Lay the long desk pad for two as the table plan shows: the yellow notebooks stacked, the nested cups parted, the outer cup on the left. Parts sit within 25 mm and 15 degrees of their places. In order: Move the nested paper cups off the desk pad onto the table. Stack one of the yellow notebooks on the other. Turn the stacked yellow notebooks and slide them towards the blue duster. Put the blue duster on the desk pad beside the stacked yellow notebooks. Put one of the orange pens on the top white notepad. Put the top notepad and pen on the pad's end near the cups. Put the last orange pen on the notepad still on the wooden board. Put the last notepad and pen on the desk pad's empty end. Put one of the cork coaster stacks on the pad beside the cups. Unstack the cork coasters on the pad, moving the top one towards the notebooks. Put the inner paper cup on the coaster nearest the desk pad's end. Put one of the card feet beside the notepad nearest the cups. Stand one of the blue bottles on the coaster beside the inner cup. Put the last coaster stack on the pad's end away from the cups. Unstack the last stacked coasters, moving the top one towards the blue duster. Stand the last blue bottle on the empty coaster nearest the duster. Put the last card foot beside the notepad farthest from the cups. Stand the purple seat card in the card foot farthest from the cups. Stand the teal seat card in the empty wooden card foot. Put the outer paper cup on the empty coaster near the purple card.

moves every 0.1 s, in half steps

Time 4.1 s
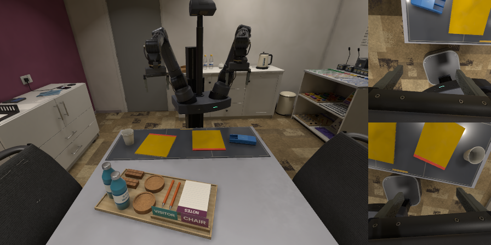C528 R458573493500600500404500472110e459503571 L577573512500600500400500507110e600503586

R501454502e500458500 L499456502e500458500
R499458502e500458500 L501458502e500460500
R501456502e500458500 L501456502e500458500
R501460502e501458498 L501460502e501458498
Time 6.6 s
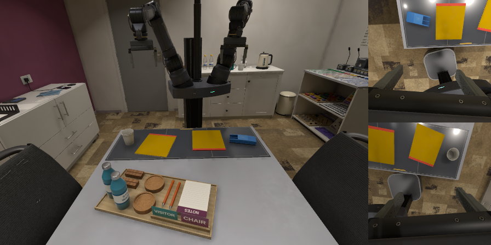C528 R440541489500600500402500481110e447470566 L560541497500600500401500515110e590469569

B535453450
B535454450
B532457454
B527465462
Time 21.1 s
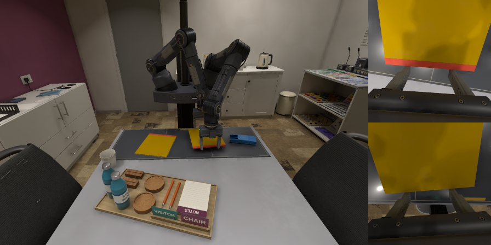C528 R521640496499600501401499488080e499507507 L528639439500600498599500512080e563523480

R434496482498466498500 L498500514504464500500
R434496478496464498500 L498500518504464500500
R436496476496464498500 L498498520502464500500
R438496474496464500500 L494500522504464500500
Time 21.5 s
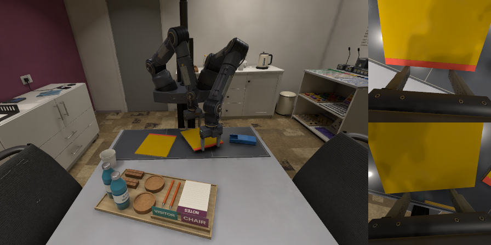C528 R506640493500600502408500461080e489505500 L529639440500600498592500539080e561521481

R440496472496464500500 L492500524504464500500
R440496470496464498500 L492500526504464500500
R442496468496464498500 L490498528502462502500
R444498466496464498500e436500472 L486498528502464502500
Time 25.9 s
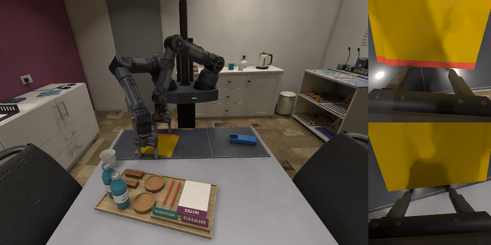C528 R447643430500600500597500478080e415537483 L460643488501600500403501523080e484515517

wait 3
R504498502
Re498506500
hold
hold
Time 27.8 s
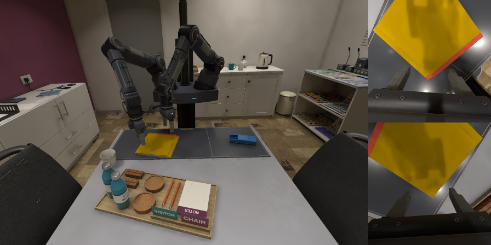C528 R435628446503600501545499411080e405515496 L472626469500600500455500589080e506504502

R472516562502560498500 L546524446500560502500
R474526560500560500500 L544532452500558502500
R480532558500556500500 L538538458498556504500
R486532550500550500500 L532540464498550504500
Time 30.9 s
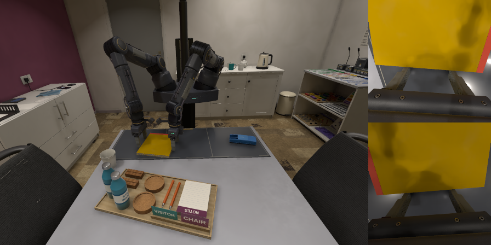C528 R432645464503600500481500402080e410515492 L481645454497600501520500598080e518523485

hold
hold
R524498508500510498500 L500498494500510502500
R538498516498522498500 L510498484500522502500
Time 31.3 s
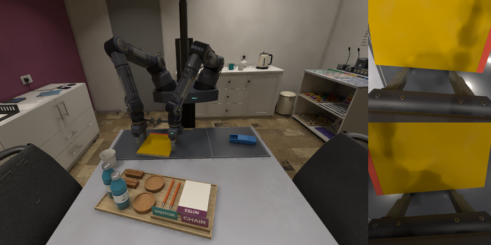C528 R432645465502600500478500403080e412515492 L481645454498600501522500597080e518523485

R552498520498530498500 L518498476500530504500
R560498522498536498500 L520498472500536504500
R566498524498538496500 L520498472500538504500
R568498524498540496500 L518498474500538504500
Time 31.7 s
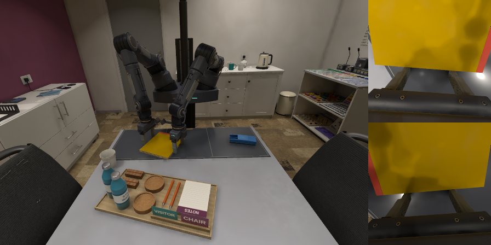C528 R442645470501600499454499411080e426511488 L487645447498600501546499589081e525526482

R570498522498540496500 L516498476500538504500
R572498519498540496500 L516498476500540502500
R572498515498538496500 L514498478502538502500
R574498513498538496500 L512500480502538502500
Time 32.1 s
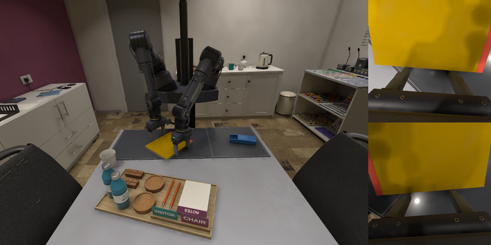C528 R455645475501600498430499428080e446509486 L491645440499600502570499572080e531530479

R574498511498540496500 L510500484502538504500
R576498511498540498500 L508500486502538504500
R576498507498538498500 L508500488502538502500
R578498505496540496500 L508500490502538502500
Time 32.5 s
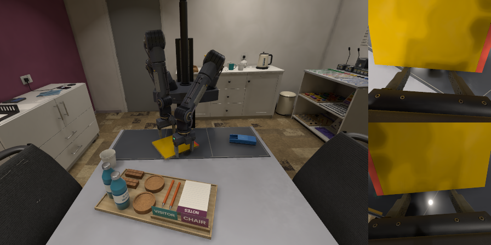C528 R470645479500600498413499451080e464508488 L494645435499600502587500549080e535534477

R576498501496540496500 L508500494502538502500
R578498499496540498500 L508500496502538502500
R576498495496538498500 L506500498502538502500
R576498493496538496500 L506500500502538500500
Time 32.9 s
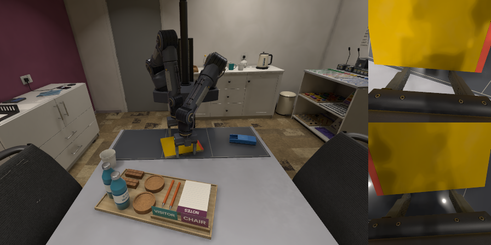C528 R485645480499600498402499478080e478509492 L496644432499600502598500522080e537537477

R566498492496532496500 L506500504502532500500
R552498492496526498500 L504502506504526500500
R540498490496520498500 L504502508504520502500
R528498492496512498500 L502500508504512502500
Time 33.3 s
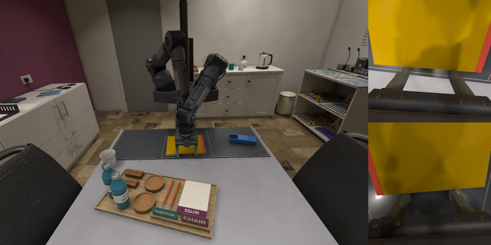C528 R496645481499600498400499498080e487510496 L497645430500600502600500502080e538538476

R516498500496506498500 L502500502504506500500
R506498510 L500502496
R500498512 L502500494
L502498498500500500500
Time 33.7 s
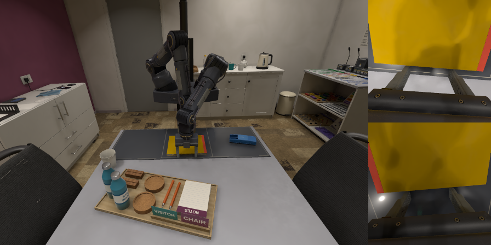C528 R498645482500600496400500501080e489509498 L497645429500600504600500499080e538540476

hold
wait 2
L500498500
R498500502 L498498500
hold
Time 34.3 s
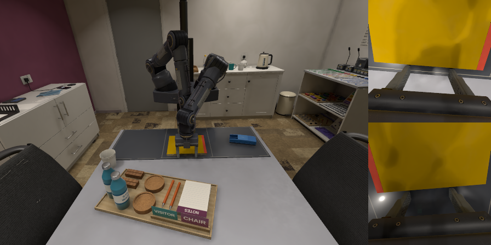C528 R498645482500600496400500501080e489509498 L497645429500600504600500499080e538541476

hold
hold
R500482502 L500480502500498500500
R498464500 L500464502500490500500
R496464500502496500500 L502460500498474500500
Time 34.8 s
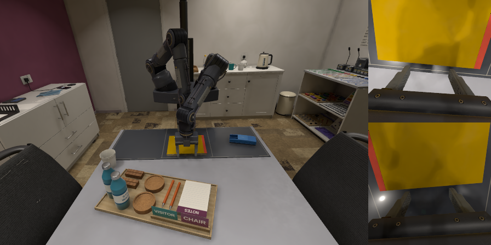C528 R497641482500600496400500501080e488506499 L497641429500600504600500502080e538538476

R494474500502494500500e470480496 L506468500498458500496
R492480498502492500500e472486494 L508472500500444500500
R490480496502490500500 L508474500500436500500
R490482496502490500500 L510476502500436500500
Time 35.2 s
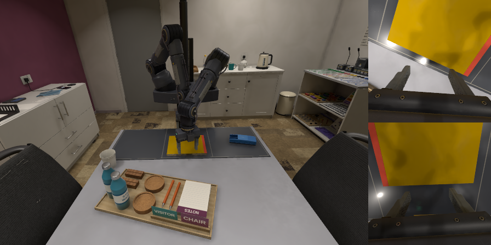C528 R496636481500600498400500495080e482502498 L499635429499600503592500540080e539531477

R488484496500492500500 L512476502500436498500
R488486498500492500500 L512478502500436498500
R488486496502492500500 L512478502498436500500
R488486496502492500500 L514478504498436500500
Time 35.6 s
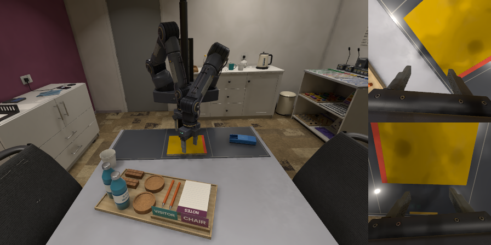C528 R493633480500600499401500488080e478500498 L501630429498600501562500579076e539525479

R486486494500492500500 L516478502500436498500
R486486496500492500500 L518478504500436498500
R484488496502492500500 L520478506500436500500
R484488494500492500500 L522478506500436500500
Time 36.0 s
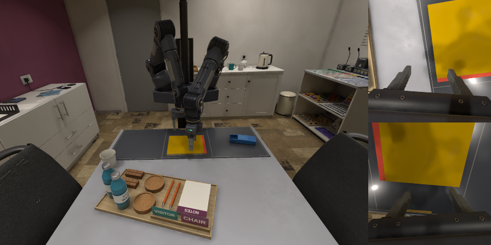C528 R490631478500600500402500482080e473498498 L505626429498600500518500598076e539518481

R482488492500492500500 L524480506500436500500
R480488494500492500500 L524480508500436500500
R482488494500494500500 L526480510502436500500
R480488494500494502500 L530480510502436500500
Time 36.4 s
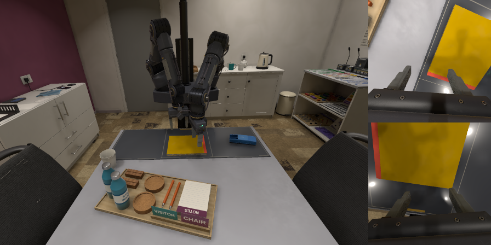C528 R486628477500600500403500477080e468496497 L511622430499600500469500595076e539512484

R478488492500494502500 L532480510500438500500
R476488492500494500500 L534482514500436500500
R476488492500494500500 L536484514500436500500e494476514
R474488490500494500500 L540486516500436498500
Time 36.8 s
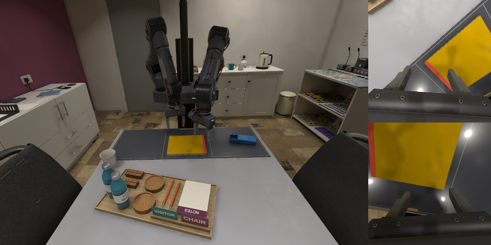C528 R481626474500600500404500472080e463494497 L518618433499600499428500569076e539506487

R474488490500494500500 L542486516500438500500
R472488490500494500500 L544488518500436500500
R470488490500494500500 L550492520500434500500
R470490490498492500500 L550496522500436500500
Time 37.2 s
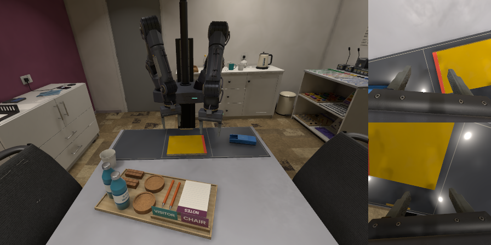C528 R475623472500600500405500468080e456493497 L528616436500600498404500527076e540501491

R470488488498492500500 L552500524502438500500
R466488490500492500500 L556504526500436500500
R464488488500492500500 L562508530500436500500
R464490488500490500500 L564514532500436500500
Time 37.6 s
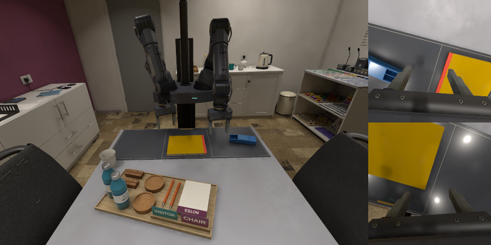C528 R468621469500600500408500462080e449492498 L540617441500600499402500480076e542498492

R462490488500490500500 L570520536500434500500
R460488488500490500500 L572526539502436500500
R460488490500488500500 L574528539502438500500
R458488488500488500500 L578534541500436500500
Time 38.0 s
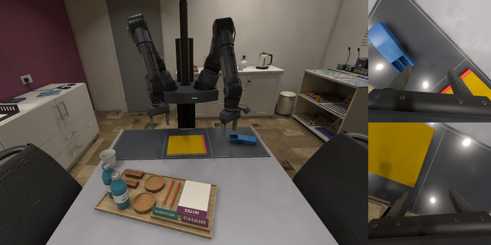C528 R459619466500600500411500454080e440491499 L556623449500600500424500435076e547498492

R458490488500488500500 L580538541500436500500
R460490488500488500500 L580540543500438500500
R464490490500488502500 L570536540500446500500
R468492492500490502500 L558530534500456500500
